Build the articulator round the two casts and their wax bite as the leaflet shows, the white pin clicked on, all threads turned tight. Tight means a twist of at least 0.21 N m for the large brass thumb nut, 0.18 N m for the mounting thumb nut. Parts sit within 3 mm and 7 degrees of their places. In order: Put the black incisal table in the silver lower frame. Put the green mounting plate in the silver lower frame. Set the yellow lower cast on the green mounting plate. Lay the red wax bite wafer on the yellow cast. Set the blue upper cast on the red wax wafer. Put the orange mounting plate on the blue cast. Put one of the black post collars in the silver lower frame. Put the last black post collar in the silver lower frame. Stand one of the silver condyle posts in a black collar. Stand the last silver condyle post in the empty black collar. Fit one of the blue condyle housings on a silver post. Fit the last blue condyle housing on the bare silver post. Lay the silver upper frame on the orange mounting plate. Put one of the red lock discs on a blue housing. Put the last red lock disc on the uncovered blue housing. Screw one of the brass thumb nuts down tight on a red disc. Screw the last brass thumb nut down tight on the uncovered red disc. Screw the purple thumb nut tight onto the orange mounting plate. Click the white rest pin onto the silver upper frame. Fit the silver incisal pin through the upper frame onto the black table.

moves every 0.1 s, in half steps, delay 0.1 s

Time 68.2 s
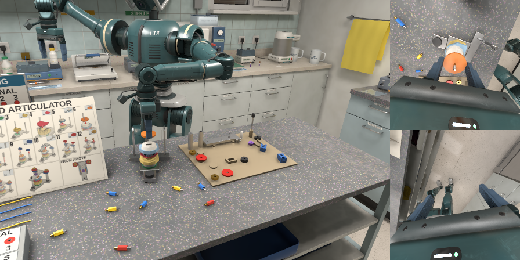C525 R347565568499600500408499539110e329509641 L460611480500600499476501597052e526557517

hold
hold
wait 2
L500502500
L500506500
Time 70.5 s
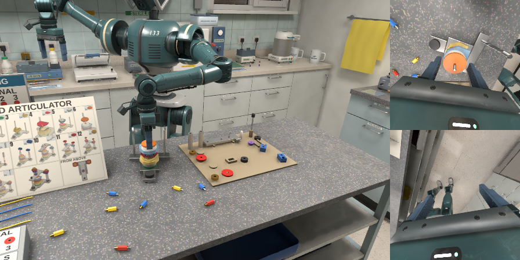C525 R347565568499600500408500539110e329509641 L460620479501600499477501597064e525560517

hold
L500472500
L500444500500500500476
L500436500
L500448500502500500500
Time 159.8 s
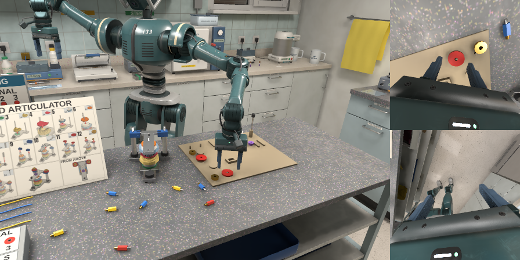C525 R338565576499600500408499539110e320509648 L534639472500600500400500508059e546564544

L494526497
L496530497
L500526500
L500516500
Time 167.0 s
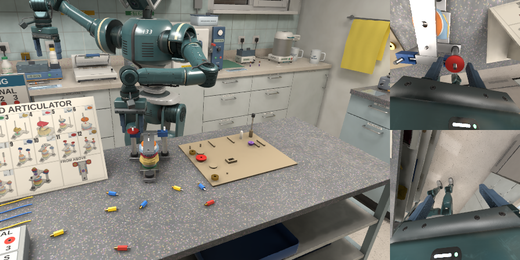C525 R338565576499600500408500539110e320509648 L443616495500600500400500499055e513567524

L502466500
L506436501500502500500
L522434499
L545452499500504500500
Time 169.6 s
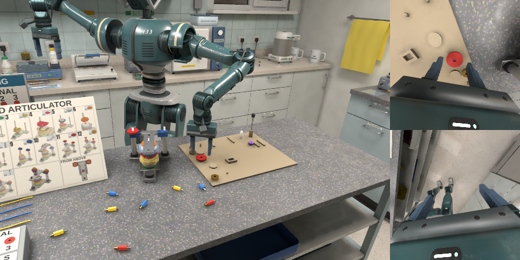C525 R338565576499600500408500539110e320509648 L509639495500600500402500521055e553559552

L500526500
L500516500
hold
hold
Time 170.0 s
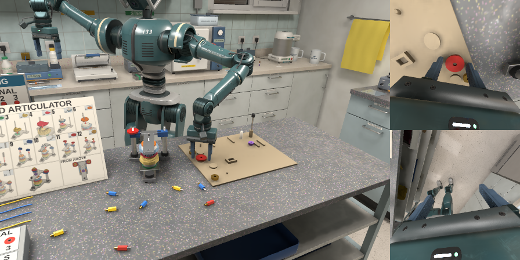C525 R338565576499600500408499539110e320509648 L509644495500600500402500521055e552561551

hold
L500498500500500500460
L500498500500500500460
L498500500500500500460
L498500500500500500460
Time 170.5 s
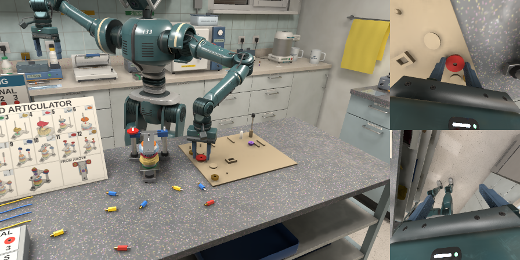C525 R338565576499600500408500539110e320509648 L509644495500600500402500521043e552561551

L500500500500500500490
L500500500500500500490
L500500500500500500490
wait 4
L498464500
L492428501500502500500
L475406502500504500500
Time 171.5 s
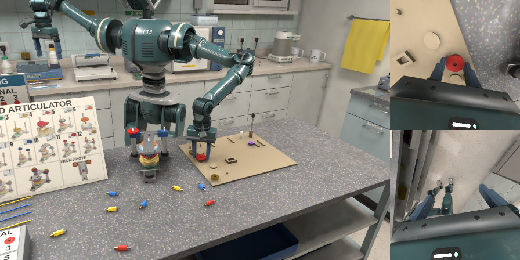C525 R338565576499600500408499539110e320509648 L509641495500600500402500521042e553561551

L452402507500506500500
L432402510500508500500e489488482
L420408510500510502500e478492470
L415412511500510502500e468496461
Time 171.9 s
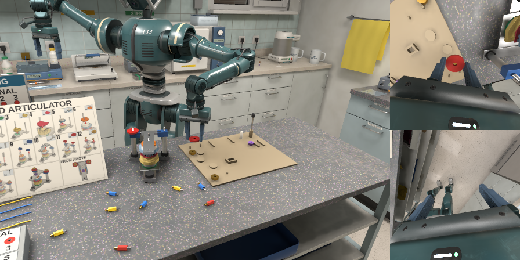C525 R338565576499600500408499539110e320509648 L500621497500600499403500526042e553557550

L417412511502510500500
L426420509500510500500
L434434508500510500500
L442458507500508500500
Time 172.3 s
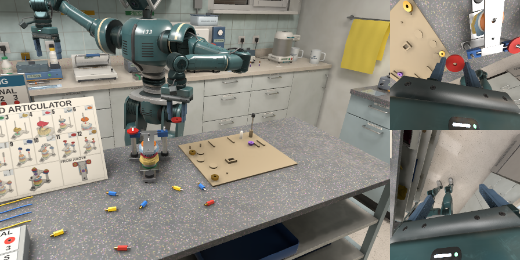C525 R338565576499600500408499539110e320509648 L483602499500600499406500533042e545556542

L452484507502506502500
L469520505
L488548502500502500500
L496552501
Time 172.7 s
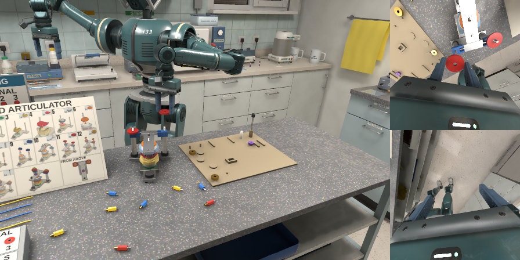C525 R338565576499600500408499539110e320509648 L473600501499600500407499537042e539558536

L500540500
L500520500
hold
L500500500
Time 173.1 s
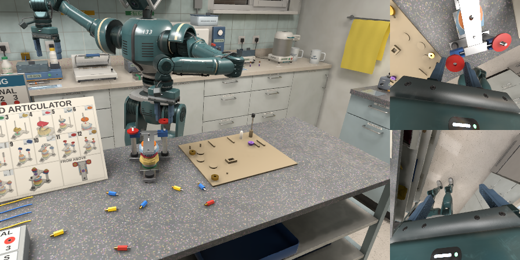C525 R338565576499600500408499539110e320509648 L473607501500600500407500538042e539560537

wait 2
L500502500
L500506498
L501510496
L501512496
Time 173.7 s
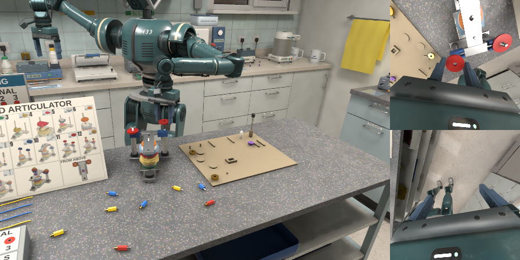C525 R338565576499600500408500539110e320509648 L473608500499600499407500538042e539560537

L501512496
L500510498
L500510500500500498500
L500510500
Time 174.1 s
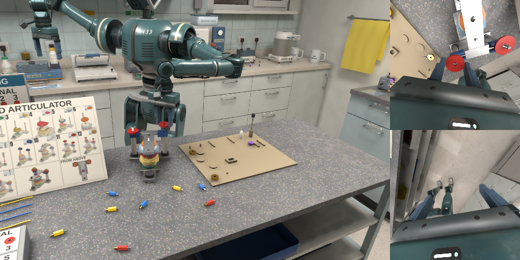C525 R338565576499600500408500539110e320509648 L473610500500600500407500538042e539561537

L500512500
L500512500
L500510500
L500510500
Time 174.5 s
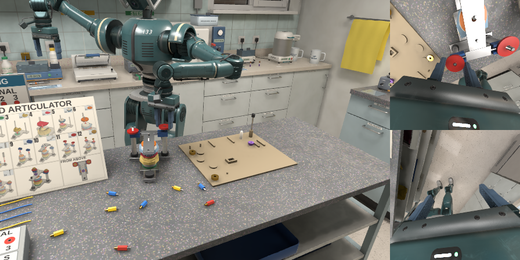C525 R338565576499600500408500539110e320509648 L473612500500600500407500538042e538561537

L500512500
L500512500
L500510500
L500510500
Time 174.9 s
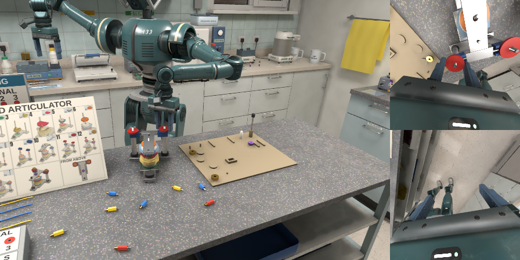C525 R338565576499600500408499539110e320509648 L473615500500600500407500538042e538562537

L500508500
hold
hold
L500502500500500500512
hold
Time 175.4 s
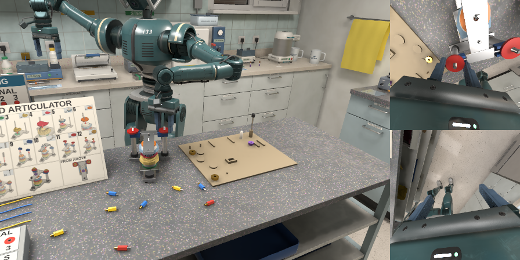C525 R338565576499600500408500539110e320509648 L473616500500600500407500538042e538563537

hold
hold
hold
hold
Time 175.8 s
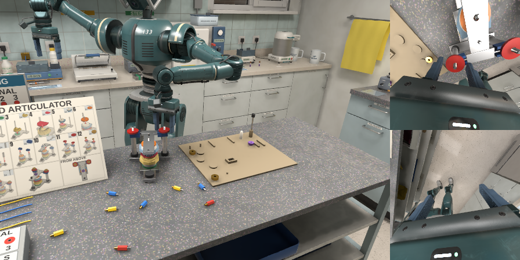C525 R338565576499600500408500539110e320509648 L473616500500600500407500538054e538563537

L502468500500498500500
L502438500500494500500
L508434499500482500500
L516454502500468500483
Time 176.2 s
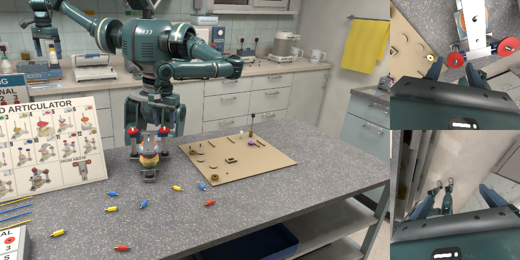C525 R338565576499600500408499539110e320509648 L473610500500600500407500536054e539561537

L525478506500448500500
L533498507500430500500
L541510510500418500500
L543516511500414500500
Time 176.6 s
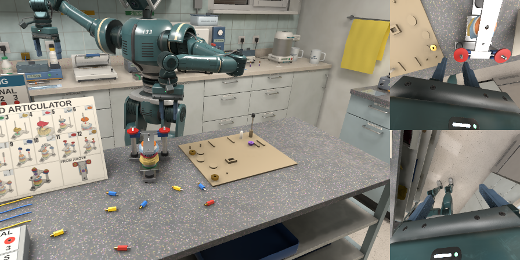C525 R338565576499600500408500539110e320509648 L478604501500600500400500500037e542559539

L543524511500410500500
L543534511500410500500e530488531
L545542511500410498500
L545546511500410498500
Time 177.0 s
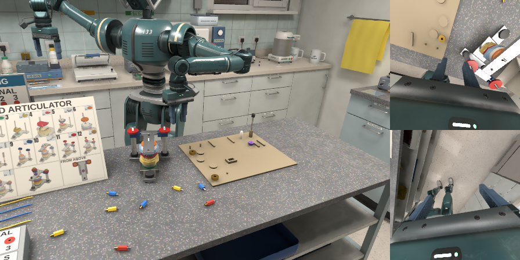C525 R338565576499600500408500539110e320509648 L488610503500600500425500434037e551556548

L541548510500414500500
L539548510498420500500
L535552510500430500500
L527556506500444500500
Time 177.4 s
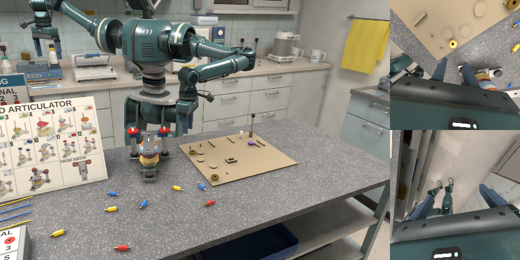C525 R338565576499600500408500539110e320509648 L496619505500600500471500404037e554556552

L520564503500462500500
L512570504500480498500
L504560503500492500500
L500542500
